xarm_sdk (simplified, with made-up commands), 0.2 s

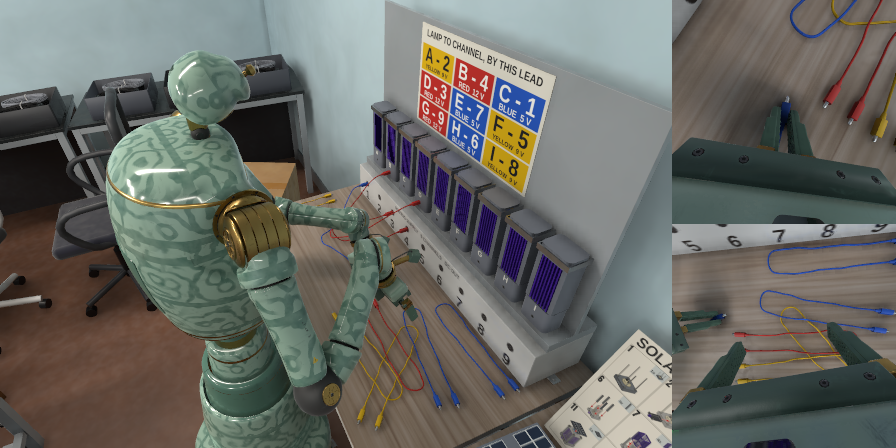R 359 -273 152, 37 1 -93, 0 -100 -1, 110. L 434 -95 15, 7 -50 -86, -99 -14 0, 11. Base. Camera -108 -829 981, 38 68 -63, 85 -53 -6
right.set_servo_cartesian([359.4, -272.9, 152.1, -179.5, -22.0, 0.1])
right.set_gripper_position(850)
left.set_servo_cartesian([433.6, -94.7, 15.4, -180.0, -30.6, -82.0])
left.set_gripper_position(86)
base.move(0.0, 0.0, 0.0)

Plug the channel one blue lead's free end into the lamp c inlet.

right.set_servo_cartesian([359.7, -272.9, 152.1, -179.6, -22.0, 0.1])
left.set_servo_cartesian([433.9, -95.0, 14.0, -179.9, -30.4, -82.0])
left.set_gripper_position(43)
